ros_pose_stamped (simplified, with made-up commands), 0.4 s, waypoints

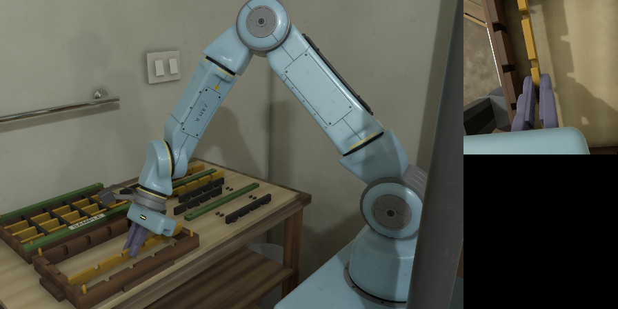R 457 325 55, 0 54 -84, 100 2 1, 7. Base. Camera -173 700 500, 64 -69 -33, -73 -68 -1
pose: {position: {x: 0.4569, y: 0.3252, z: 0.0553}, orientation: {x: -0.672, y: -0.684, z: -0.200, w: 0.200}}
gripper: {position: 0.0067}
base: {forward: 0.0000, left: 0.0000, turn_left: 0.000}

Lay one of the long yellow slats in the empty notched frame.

pose: {position: {x: 0.4565, y: 0.3245, z: 0.0466}, orientation: {x: -0.671, y: -0.683, z: -0.204, w: 0.203}}
gripper: {position: 0.0000}
base: {forward: 0.0000, left: 0.0002, turn_left: 0.000}
